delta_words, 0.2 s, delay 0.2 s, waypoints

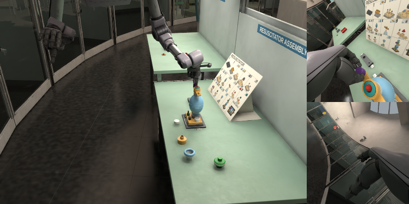R -396 306 1039, 0 65 -76, 40 -69 -60, 96, tips 15 -12 123, 26 105 124, 5 106 125, -16 106 122, -40 102 103. L 250 668 1570, 0 100 0, -10 0 -99, 23, tips 15 -26 124, 22 -63 126, 5 -65 125, -11 -40 66, -27 -38 59. Base. Camera 916, -1 45 89, 100 2 0

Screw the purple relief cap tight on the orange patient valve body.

R right 0 tipaway 0 L down 1 near 1 cw 28 close 18t502478494i499512496m500508497r500500497l500500497 B500500500
